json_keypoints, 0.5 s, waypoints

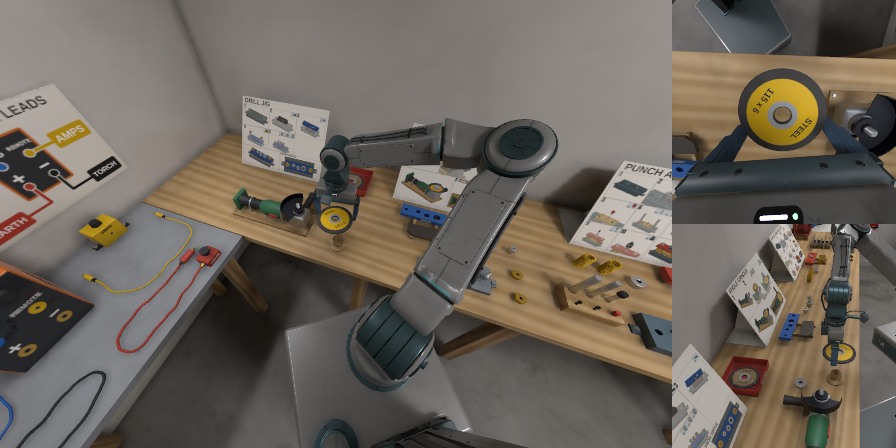R 457 -3 147, 0 0 -100, 49 87 0, 109. Camera -4 130 700, 60 -17 -79, -27 -96 0
{"arm": {"points": [457.5, -2.9, 267.5, 425.8, -59.1, 147.4, 488.6, 53.9, 147.6]}}

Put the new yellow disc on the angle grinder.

{"arm": {"points": [483.9, 22.9, 270.0, 517.4, -25.6, 149.5, 449.3, 73.2, 150.5]}}
